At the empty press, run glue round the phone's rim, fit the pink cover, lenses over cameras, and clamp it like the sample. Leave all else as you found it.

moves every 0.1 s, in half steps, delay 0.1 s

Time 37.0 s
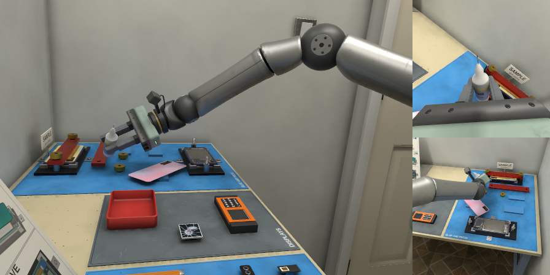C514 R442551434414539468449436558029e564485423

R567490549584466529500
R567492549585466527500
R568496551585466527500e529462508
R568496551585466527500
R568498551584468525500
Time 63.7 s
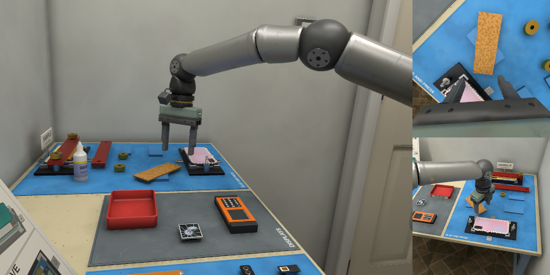C514 R482560452496600493411500545070e558487406

R487506484498516501500
R496500496
hold
hold
R500512500
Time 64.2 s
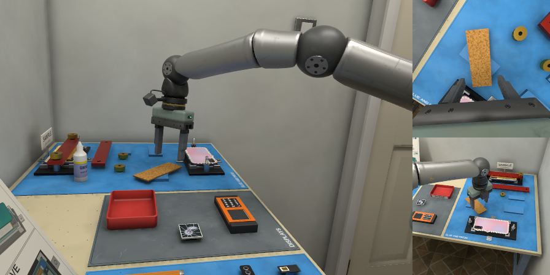C514 R480561449495600493416500554070e558488405

R500524500
R500530500
R500532500
R500526500
R500514500
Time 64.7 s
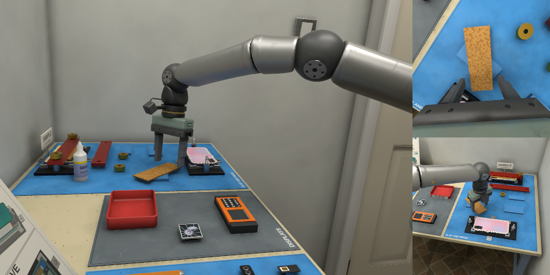C514 R480568449495600493416500554070e557491405

hold
R500502500
R500500500500500500479
R500500500
hold
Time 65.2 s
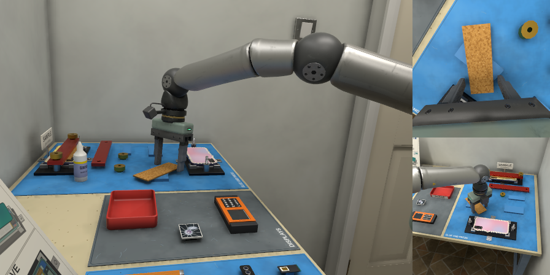C514 R480569449495600493416500554053e557491405

hold
hold
R500500500500500500497
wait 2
R500490500
R501480502
R502468504500498500500
R504462507500496500500
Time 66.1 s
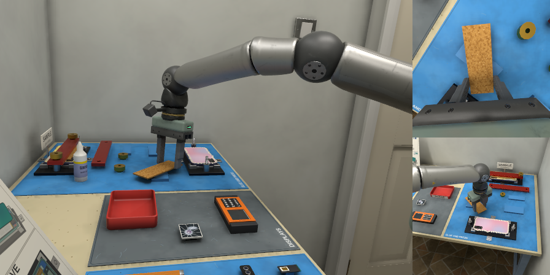C514 R480566449495600493416500554051e557490405

R512456523500486500500
R523454542500474500500
R534458563500460500500
R544468579502450499500
R549486587500446500500
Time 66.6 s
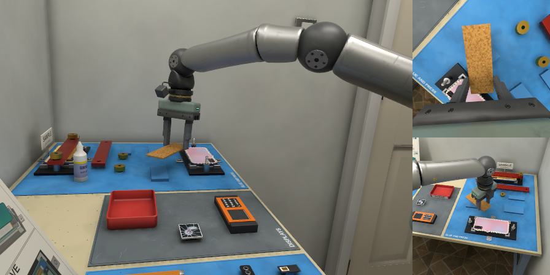C514 R486555460497600492405500531051e561485414

R548500586500444500500
R542522579499448498500
R534538563499454498500
R523542540500468500500
R512530519500482500500
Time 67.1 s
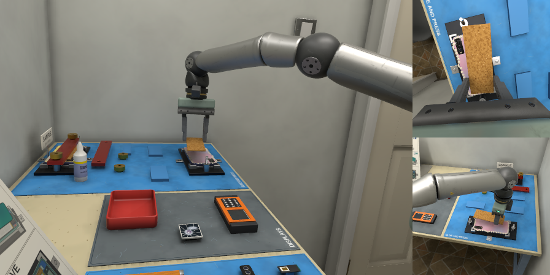C514 R497558480502600491401501487051e564490427

R505516509500492500500
hold
hold
hold
R499504498
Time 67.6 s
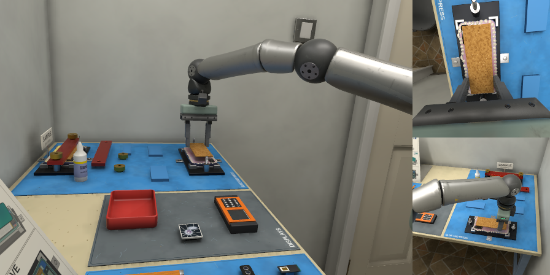C514 R498562483502600491402500478051e565492429

R499508498
R499512498
R502512499502500499500e493506490
R502510499
R499506498
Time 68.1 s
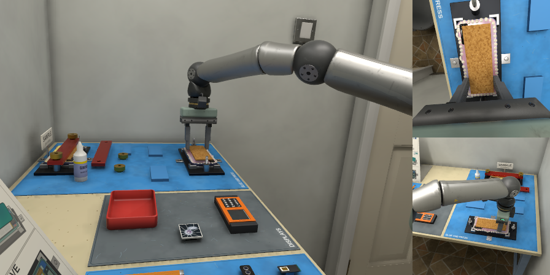C514 R498565482502600492402501478051e564493427

hold
hold
R500502500
R500504500
R500508500
R500510500
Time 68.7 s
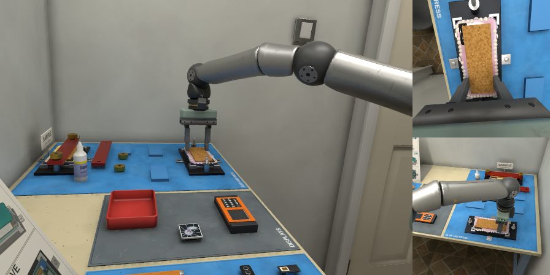C514 R498566482502600492402500478051e564493427

R500512500
R500514500
hold
hold
R500516500
R500518500
R500520500
R500522500
R500524500
R500526500
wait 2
R500520500
R500512500
R500506500
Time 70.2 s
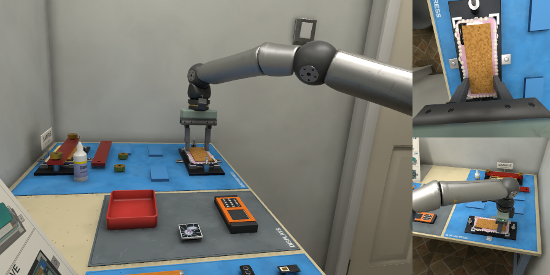C514 R498566482502600493402500478051e564493427

R500500500499500498524
hold
hold
hold
R502498499
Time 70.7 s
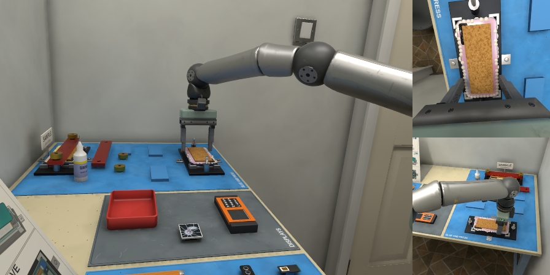C514 R498566482503600492402501478075e564494428

R502496495501500502500
R504494485504500503500
R505496470507500501500
R507500461510500502500
R507502465508500503500
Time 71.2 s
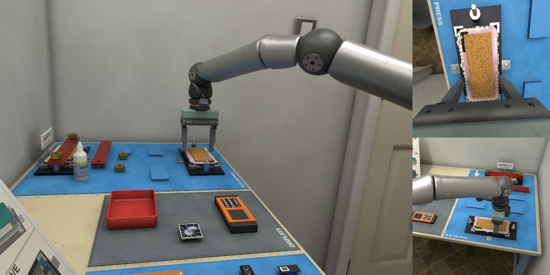C514 R499565477501600497402500478075e563484418

R507502474505500502500
R504502487504500500500
hold
hold
hold
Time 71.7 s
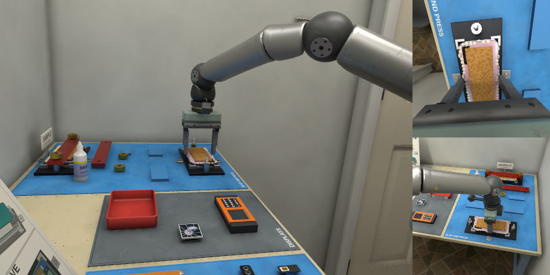C514 R500565473500600500402500478075e563480413

R500500500500500500504
hold
R500500500500500500496
hold
hold
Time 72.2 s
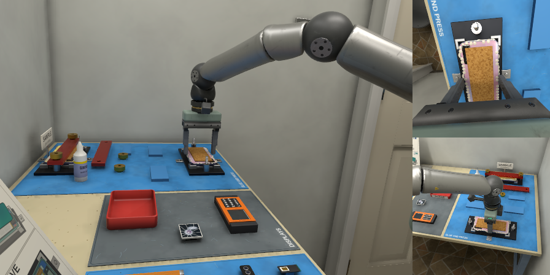C514 R500565473500600500402500478075e563480413

hold
R500502500
R500504500
R500506500
R500506500
R500506500
R500508500
hold
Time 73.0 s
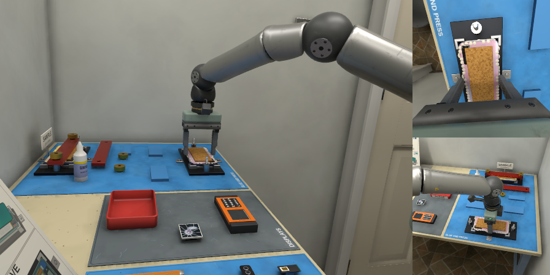C514 R500566473500600500402500478075e563480413

hold
R500508500499500498494
hold
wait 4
R499506498
R499504498
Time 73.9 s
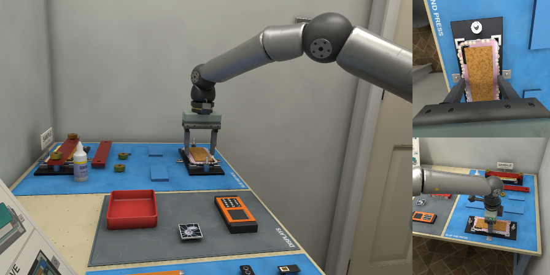C514 R500566473500600500402500478069e563481413

R499500498
R499498498500500500506
hold
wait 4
R503500501
hold
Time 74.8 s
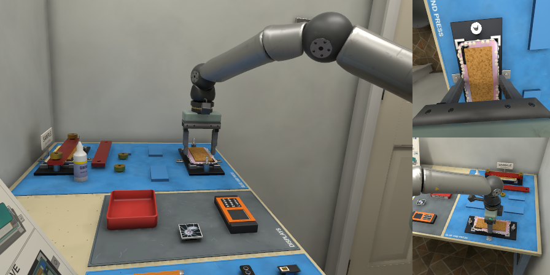C514 R500566473500600500402500478075e563480413

hold
hold
R498500501
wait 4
R500502500
R500504500
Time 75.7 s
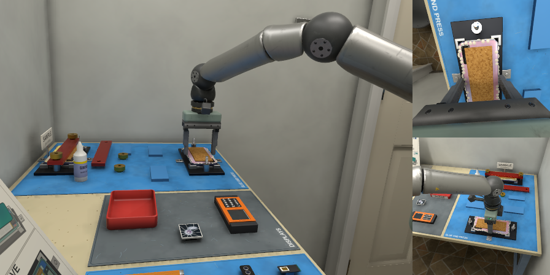C514 R500566473500600500402500478075e563480413

R500506500
hold
R500506500
hold
hold
R500506500500500500495
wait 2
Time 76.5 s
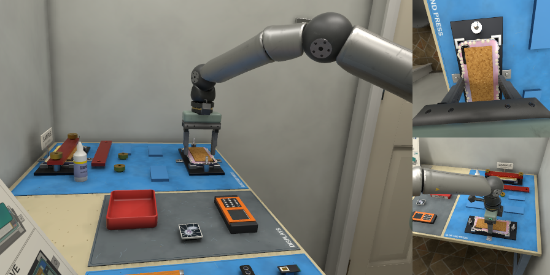C514 R500566473500600500402500478070e563481414

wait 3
R496508497
R495510498
R496510500
R500510504
R504510503
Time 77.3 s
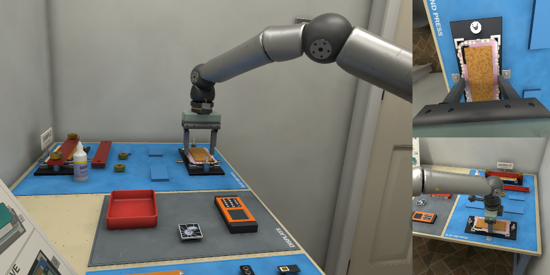C514 R500566473500600500402500478070e563481414

R506510499
R506510495
R501510493
R496510497
R493510499
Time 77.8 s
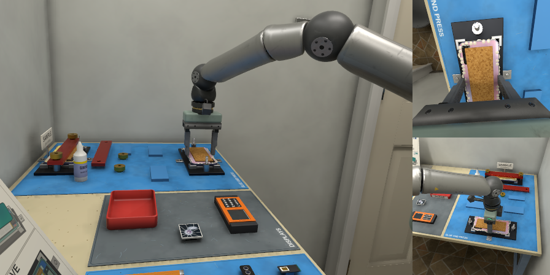C514 R501566473500600500402500478070e563480413

R494510501
R501510502
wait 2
R501506502
R501502502
R501498502
R500496504
R496496520
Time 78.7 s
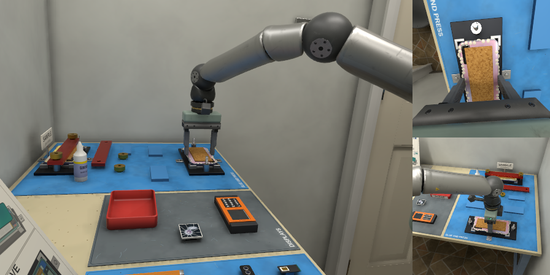C514 R500566473500600500402500478070e563480414

R492498538497500499500
R488500551
R486500556
R488500551498500501500
R491502545497500499500
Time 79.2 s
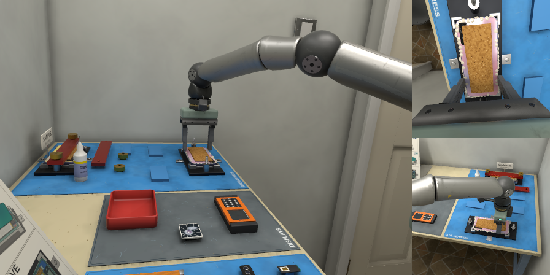C514 R498565485501600498402500478070e564493428

R495506525
R497510508
R497512499502500499500
R500518500501500497500
R500524500500500496500
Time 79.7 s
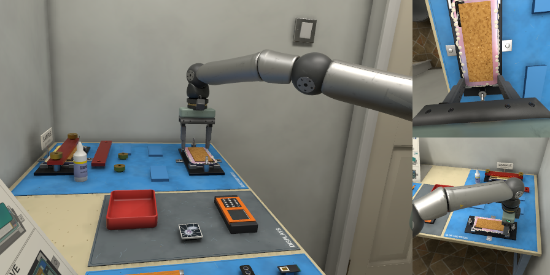C514 R497566490501600498402501478069e565500433

R500528500
R500534500499500494500
R500538500501500493500
hold
hold
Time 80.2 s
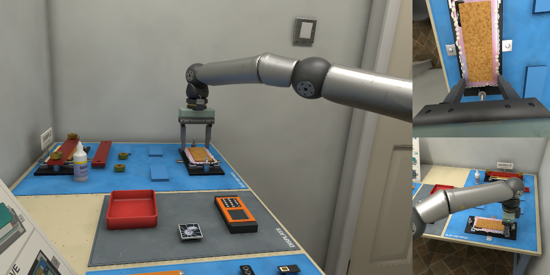C514 R497566490502600498403501478069e565502434

R500532500500502496500
R500526500
R500514500499502498500
R500502500500502500500
R499484498503502501500
